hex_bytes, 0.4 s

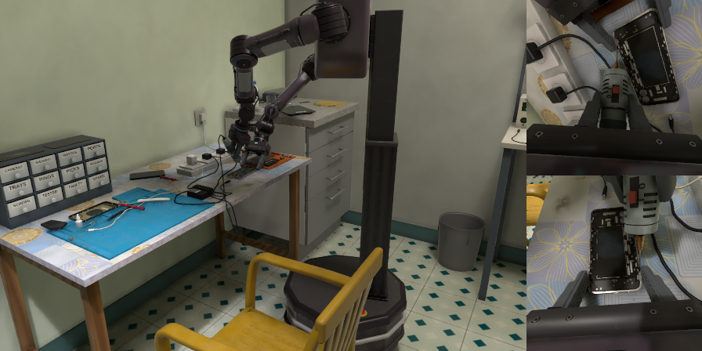R -72 586 1811, -36 70 -61, -86 0 51, 76. L -141 514 1768, -32 92 22, 44 35 -82, 34. Base. Camera 603, -1 33 94, 100 2 0

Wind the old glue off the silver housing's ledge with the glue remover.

8008008008008008006017BE81F7F07E77DA817FFF800800800
